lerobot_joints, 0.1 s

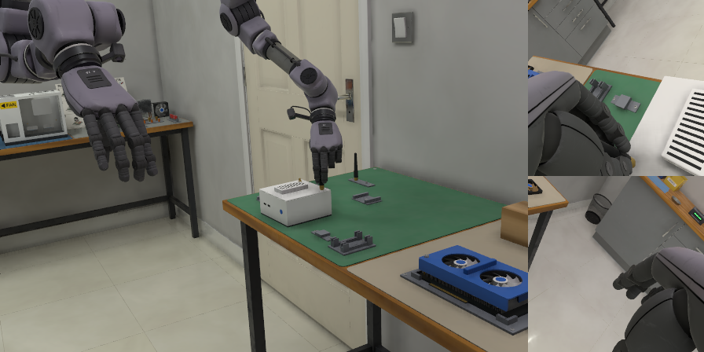R joints -14 8 119 5 -68 4, 400 -300 303, 0 0 -100, 100 0 0, 96, tips 15 -12 123, 26 105 124, 5 106 125, -16 106 122, -40 102 103. L joints -33 24 95 63 -40 -70, 193 332 101, -1 0 -100, -70 72 1, 4, tips 14 -37 124, 21 -55 124, 5 -57 125, -12 -43 56, -28 -40 51. Torso joints 764. Base. Camera 1097 -656 475, -72 64 -26, 68 73 -7
{"right_j1.pos": -14.1, "right_j2.pos": 7.7, "right_j3.pos": 119.0, "right_j4.pos": 5.3, "right_j5.pos": -67.7, "right_j6.pos": 4.0, "right_grip.pos": 100, "right_thumb_x.pos": 15.0, "right_thumb_y.pos": -12.1, "right_thumb_z.pos": 123.1, "right_index_x.pos": 25.9, "right_index_y.pos": 105.4, "right_index_z.pos": 124.4, "right_middle_x.pos": 5.0, "right_middle_y.pos": 106.3, "right_middle_z.pos": 125.3, "right_ring_x.pos": -16.1, "right_ring_y.pos": 106.2, "right_ring_z.pos": 121.7, "right_little_x.pos": -39.7, "right_little_y.pos": 102.0, "right_little_z.pos": 103.2, "left_j1.pos": -33.3, "left_j2.pos": 24.5, "left_j3.pos": 94.7, "left_j4.pos": 63.3, "left_j5.pos": -40.0, "left_j6.pos": -70.0, "left_grip.pos": 4, "left_thumb_x.pos": 14.2, "left_thumb_y.pos": -37.1, "left_thumb_z.pos": 123.7, "left_index_x.pos": 21.1, "left_index_y.pos": -54.6, "left_index_z.pos": 124.4, "left_middle_x.pos": 5.0, "left_middle_y.pos": -56.8, "left_middle_z.pos": 125.2, "left_ring_x.pos": -11.8, "left_ring_y.pos": -42.8, "left_ring_z.pos": 55.7, "left_little_x.pos": -27.7, "left_little_y.pos": -40.2, "left_little_z.pos": 50.9, "t1.pos": 764.0, "forward.pos": 0.0, "left.pos": 0.0, "turn_left.pos": 0.0}

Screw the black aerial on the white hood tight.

{"right_j1.pos": -14.1, "right_j2.pos": 7.9, "right_j3.pos": 119.1, "right_j4.pos": 5.4, "right_j5.pos": -67.7, "right_j6.pos": 4.1, "right_grip.pos": 100, "right_thumb_x.pos": 15.0, "right_thumb_y.pos": -12.0, "right_thumb_z.pos": 123.1, "right_index_x.pos": 25.9, "right_index_y.pos": 105.4, "right_index_z.pos": 124.4, "right_middle_x.pos": 5.0, "right_middle_y.pos": 106.3, "right_middle_z.pos": 125.3, "right_ring_x.pos": -16.1, "right_ring_y.pos": 106.2, "right_ring_z.pos": 121.8, "right_little_x.pos": -39.7, "right_little_y.pos": 102.0, "right_little_z.pos": 103.2, "left_j1.pos": -25.4, "left_j2.pos": 26.2, "left_j3.pos": 89.5, "left_j4.pos": 68.0, "left_j5.pos": -61.3, "left_j6.pos": -94.8, "left_grip.pos": 0, "left_thumb_x.pos": 13.8, "left_thumb_y.pos": -51.0, "left_thumb_z.pos": 118.8, "left_index_x.pos": 21.1, "left_index_y.pos": -49.5, "left_index_z.pos": 122.6, "left_middle_x.pos": 5.0, "left_middle_y.pos": -47.4, "left_middle_z.pos": 120.8, "left_ring_x.pos": -11.7, "left_ring_y.pos": -42.8, "left_ring_z.pos": 55.6, "left_little_x.pos": -27.4, "left_little_y.pos": -39.8, "left_little_z.pos": 51.1, "t1.pos": 763.9, "forward.pos": 0.0, "left.pos": -0.1, "turn_left.pos": 0.0}
